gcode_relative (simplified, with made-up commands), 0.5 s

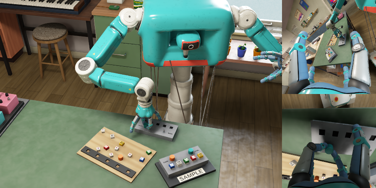R 396 -205 42, -1 1 -100, 87 49 0, 16, tips 0 -14 122, 76 0 122, 0 15 122, -76 0 122. L 369 284 322, 15 -97 -21, -99 -16 3, 126, tips 0 73 123, 73 0 123, 0 -73 123, -73 0 123. Base. Camera 1543 -213 1125, -79 -1 -62, 1 100 -2

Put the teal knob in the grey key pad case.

T1 G91 G1 X7.1 Y-5.7 Z27.5 A0.0 B0.0 C0.0 S31.4
T1 M100 (thumb) 0.0 -10.0 1.1
T1 M100 (index) 12.2 0.0 -6.8
T1 M100 (middle) 0.0 10.0 1.5
T1 M100 (ring) -12.2 0.0 -6.8
